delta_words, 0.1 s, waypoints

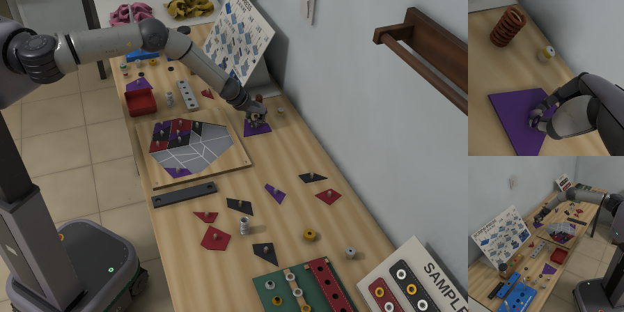R 64 991 1218, 0 100 0, 96 0 29, 1, tips 13 29 105, 13 49 106, 5 37 58, -8 34 52. Base. Camera 1002, -1 68 73, 100 1 0

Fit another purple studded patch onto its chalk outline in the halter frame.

R up 10 tipaway 0 close 1t500506498i501494498m500500498r500501498 B500500500
